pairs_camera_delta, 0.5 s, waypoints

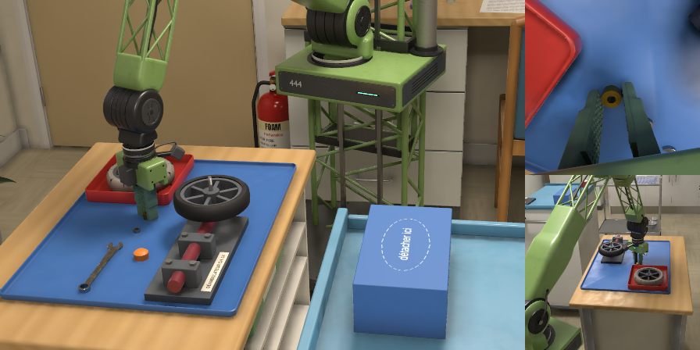R -235 88 1802, 6 90 44, 67 29 -68, 23. Base. Camera 1600, -6 -90 -44

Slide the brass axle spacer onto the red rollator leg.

position x=+0 y=+0 z=+0 grip=-23
